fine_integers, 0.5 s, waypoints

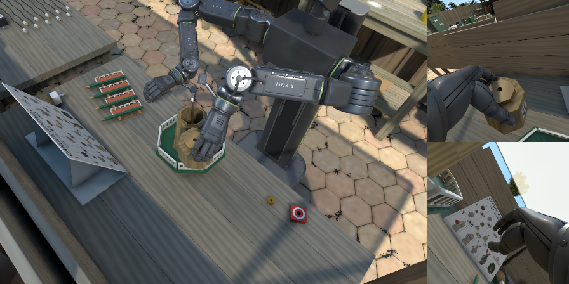R 538 -324 171, 72 -23 -66, 70 22 68, 24, tips 12 21 104, 18 57 106, 3 57 105, -10 58 102, -23 60 92. L 654 35 360, 25 -33 -91, -80 -60 0, 81, tips 11 9 103, 18 -86 105, 3 -85 105, -11 -81 102, -23 -82 89. Base. Camera 977 345 972, -47 -37 -80, -69 72 8
53751,-32426,17096,15351,17499,4252,2398,1226,2087,10423,1817,5747,10561,333,5743,10523,-1042,5815,10201,-2298,5990,9160,65405,3525,35966,25914,-12908,5685,8060,1119,940,10306,1846,-8551,10536,342,-8463,10547,-1098,-8120,10247,-2330,-8193,8891,0,0,0

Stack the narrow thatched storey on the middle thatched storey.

53721,-32409,17076,15353,17503,4253,2420,1225,2096,10423,1815,5751,10560,335,5747,10520,-1066,5777,10186,-2290,5994,9158,62767,308,45901,23049,-16645,5106,6721,1234,-2744,10294,1622,-6155,10801,342,-6562,10447,-848,-7372,10263,-2327,-8217,8928,11,-15,0
